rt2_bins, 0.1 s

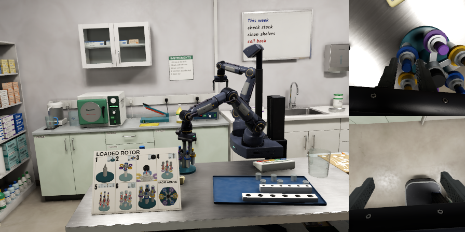R 171 -494 423, 1 -28 -96, -100 -4 0, 110. L 553 443 141, 0 0 -100, 72 -70 0, 30. Base. Camera 662 2105 690, -2 -98 -19, -100 3 -4

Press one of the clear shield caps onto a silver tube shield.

0 128 128 128 128 128 128 0 128 128 128 128 128 128 185 128 128 128
